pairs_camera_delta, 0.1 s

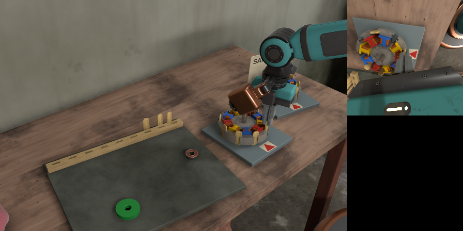R 267 13 1084, 0 82 57, 86 29 -41, 3. Camera 710, 0 -82 -57

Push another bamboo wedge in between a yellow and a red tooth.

position x=+0 y=+4 z=+3 rotation rx=+0.1 ry=+0.0 rz=+0.0 grip=-3
